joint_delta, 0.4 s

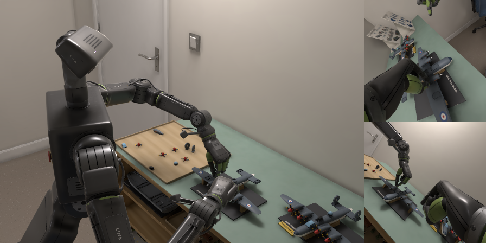R joints 3 51 -19 125 65 -25 -14, 440 -135 159, 45 47 -76, 55 53 65, 0, tips 21 44 80, 18 48 124, 6 44 74, -10 40 66, -22 38 59. L joints 73 40 -89 91 92 -44 -24, 504 86 81, 1 -3 -100, -36 93 -3, 0, tips 14 -42 123, 18 -54 125, 6 -44 67, -10 -41 59, -21 -40 54. Torso joints 460. Base. Camera -28 -1123 969, 28 85 -45, 95 -31 1

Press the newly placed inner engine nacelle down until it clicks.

R502499499499500499500500t500500500i499500500m500500501r500500500l500500500 L485497499490497510489500t500497499i500503499m500500501r499498500l500500501 B500500500
